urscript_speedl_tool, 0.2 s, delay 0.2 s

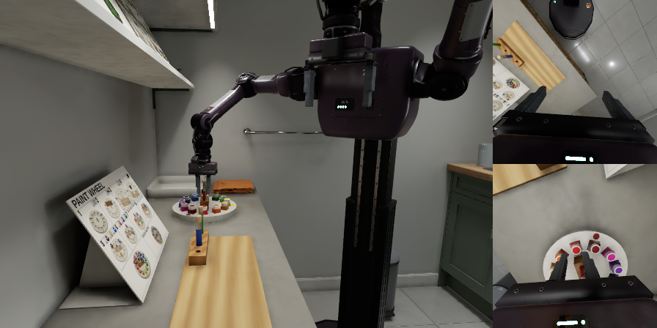R -176 341 1217, 0 100 0, -99 0 12, 29. L 182 -16 625, 0 100 0, 78 0 -63, 110. Base. Camera 470, 0 18 98, 100 -1 0

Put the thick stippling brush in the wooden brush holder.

speedl(in_tool([0.143, -0.075, -0.059, 0.00, 0.00, 1.08]), a=5) # right
rq_move(187) # right
speedl(in_tool([0.000, 0.000, 0.000, 0.00, 0.00, 0.00]), a=5) # left
rq_move(0) # left
set_base([0.000, 0.000, 0.00])
